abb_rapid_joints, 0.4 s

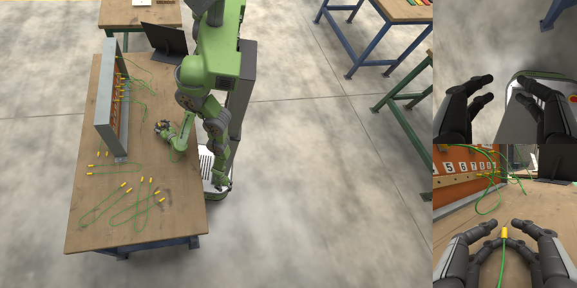R joints -79 11 23 26 71 141 -13, 320 25 867, 65 -70 -31, -73 -68 0, 22, tips 18 -19 147, 18 19 146, -18 7 143, -18 -11 145. L joints -17 -43 24 20 0 -21 -153, -148 275 571, -27 11 -96, 96 1 -27, 40, tips 18 28 147, 18 -28 147, -18 -28 147, -18 28 147. Torso joints 824. Base. Camera -27 821 2112, -1 -50 -87, -99 -11 8
T_ROB_R: MoveAbsJ [-78.9,10.9,23.5,26.2,70.7,141.1,-13.2], vmax, fine, tool0;
T_ROB_R: g_MoveTo 21.9;
T_ROB_R: Set_thumb [18.5,-19.3,146.7];
T_ROB_R: Set_index [18.4,18.6,146.2];
T_ROB_R: Set_middle [-18.4,7.1,143.4];
T_ROB_R: Set_ring [-18.4,-10.8,145.0];
T_ROB_L: MoveAbsJ [-16.9,-43.2,24.1,20.1,-0.2,-21.0,-152.9], vmax, fine, tool0;
T_ROB_L: g_MoveTo 39.9;
T_ROB_L: Set_thumb [18.4,27.8,146.6];
T_ROB_L: Set_index [18.4,-28.0,146.6];
T_ROB_L: Set_middle [-18.4,-28.0,146.6];
T_ROB_L: Set_ring [-18.4,27.9,146.6];
Set_torso [824.1];
Set_base [0.0,0.0,0.0];

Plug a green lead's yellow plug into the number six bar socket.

T_ROB_R: MoveAbsJ [-78.9,10.2,24.4,26.3,70.2,141.6,-13.8], vmax, fine, tool0;
T_ROB_R: g_MoveTo 22.2;
T_ROB_R: Set_thumb [18.5,-18.4,146.9];
T_ROB_R: Set_index [18.4,18.9,146.1];
T_ROB_R: Set_middle [-18.4,-9.2,134.3];
T_ROB_R: Set_ring [-18.4,5.0,137.0];
T_ROB_L: g_MoveTo 40.3;
T_ROB_L: Set_thumb [18.4,28.0,146.6];
T_ROB_L: Set_index [18.4,-28.4,146.2];
T_ROB_L: Set_middle [-18.4,-28.4,146.2];
T_ROB_L: Set_ring [-18.4,28.3,146.2];
Set_base [0.1,0.1,0.0];
